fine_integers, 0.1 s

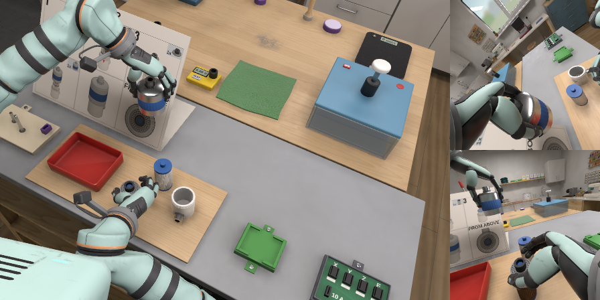R 439 162 99, 44 69 -57, 84 -54 0, 43, tips 13 10 104, 17 65 105, 3 66 105. L 599 216 207, 0 0 -100, -47 88 0, 52, tips 13 -8 105, 17 -72 106, 4 -72 106. Base. Camera 126 -155 778, 58 22 -78, 47 -88 10
43867,16211,9868,-21541,-11735,-11189,4275,1297,996,10433,1742,6507,10525,323,6556,10509,59887,21570,20708,7674,-30463,0,5221,1276,-753,10457,1747,-7221,10568,387,-7247,10556,0,0,0

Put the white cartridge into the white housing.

45338,15917,12660,-21534,-11726,-11221,6861,1297,-384,10435,1743,8102,10527,323,8097,10510,59905,21528,20728,7673,-30463,-4,3726,1547,-4116,9654,1567,-5010,10266,474,-5941,10346,9,-11,-1
